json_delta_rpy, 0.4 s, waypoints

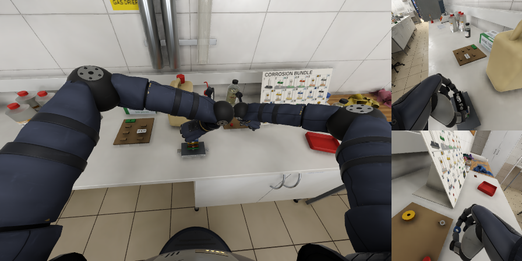R 653 -307 45, 37 1 -93, 4 -100 0, 5, tips 17 32 107, 18 60 108, 6 44 65, -10 42 58, -22 41 53. L 515 3 136, 41 -8 -91, 7 -99 12, 30, tips 16 -15 124, 15 -76 125, 7 -45 66, -10 -42 58, -22 -41 53. Base. Camera 130 -2 567, 68 -2 -73, -3 -100 0

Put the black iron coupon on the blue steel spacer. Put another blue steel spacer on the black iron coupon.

{"right": {"position": {"x": 0.0, "y": -0.2, "z": 0.0}, "grip": 0.01, "thumb": {"thumb_x": -0.3, "thumb_y": 1.4, "thumb_z": -0.8}, "index": {"index_x": 0.9, "index_y": -4.7, "index_z": -2.6}, "middle": {"middle_x": 0.0, "middle_y": 0.2, "middle_z": 0.7}, "ring": {"ring_x": -0.1, "ring_y": 0.3, "ring_z": -0.1}, "little": {"little_x": 0.6, "little_y": -0.6, "little_z": 0.6}}, "left": {"position": {"x": -0.2, "y": -0.9, "z": -25.2}, "rotation": {"roll": 6.5, "pitch": 0.3, "yaw": 0.0}, "grip": 0.15, "thumb": {"thumb_x": 0.4, "thumb_y": -6.2, "thumb_z": -0.9}, "index": {"index_x": 0.5, "index_y": 5.5, "index_z": -0.7}, "middle": {"middle_x": 0.0, "middle_y": -0.1, "middle_z": 0.0}, "ring": {"ring_x": -0.1, "ring_y": -0.2, "ring_z": 0.0}, "little": {"little_x": 0.5, "little_y": 0.4, "little_z": 0.2}}, "base": {"forward": -0.2, "left": 0.0, "turn_left": 0.0}}
